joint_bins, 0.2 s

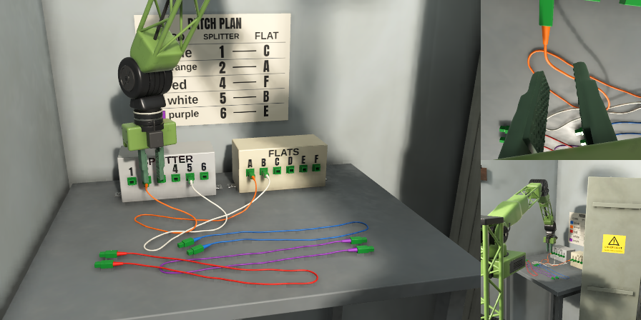R joints -5 65 75 0 40 16, 1038 79 82, 1 0 -100, -20 -98 -1, 26. Torso joints 874. Base. Camera 212 545 444, 71 -63 -32, -67 -74 -1

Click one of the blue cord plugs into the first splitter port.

127 125 138 126 122 100 63 128 128 128 128
